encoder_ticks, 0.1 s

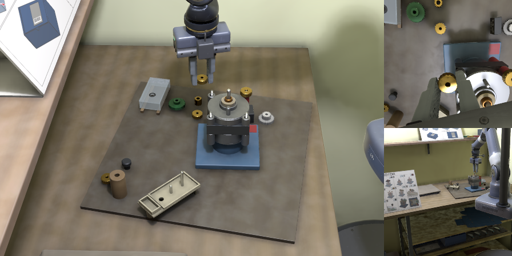R joints 31 37 77 0 66 -114, 481 -257 171, 0 0 -100, -99 13 0, 24. Torso joints 476. Camera 823 742 942, -23 -72 -65, -95 32 -2
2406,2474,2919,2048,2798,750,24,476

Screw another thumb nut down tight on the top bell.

2363,2446,2952,2048,2793,564,1,476
